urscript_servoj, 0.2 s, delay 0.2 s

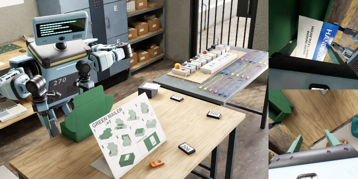R joints 127 52 -85 79 -83 102 -42, 565 -375 256, 1 7 -100, 94 -35 -2, 77. L joints 128 12 -93 110 -79 85 13, 374 -18 179, -1 0 -100, -100 -9 1, 105. Torso joints 409. Base. Camera 1813 -872 1021, -68 59 -44, 67 74 -5
servoj([2.2224, 0.9162, -1.4880, 1.3750, -1.4403, 1.7819, -0.7269]) # right
rq_move(76) # right
servoj([2.2383, 0.2035, -1.6262, 1.9253, -1.3801, 1.4901, 0.2300]) # left
rq_move(13) # left
set_torso([0.409])
set_base([0.000, 0.000, 0.0000])

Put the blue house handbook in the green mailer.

servoj([2.2232, 0.9161, -1.4876, 1.3775, -1.4397, 1.7822, -0.7243]) # right
servoj([2.1176, -0.0063, -1.7109, 1.6380, -1.4968, 1.4227, 0.1331]) # left
rq_move(26) # left
